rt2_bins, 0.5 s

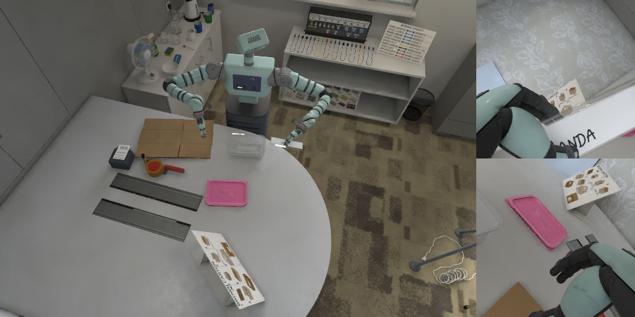R 448 -213 1224, -2 8 -100, 97 26 0, 49, tips 13 9 104, 18 70 106, 4 70 105. L 459 302 1228, 52 -49 -69, -70 21 -68, 29, tips 12 -17 104, 17 -58 105, 3 -61 105. Base. Camera 1660 230 2758, -56 -11 -82, -16 99 -2

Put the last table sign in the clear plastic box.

0 127 128 128 128 128 128 101 128 128 128 128 128 128 128 128 128 127 110 126 126 138 132 209 128 128 128 128 128 128 128 128 128 128 128 128
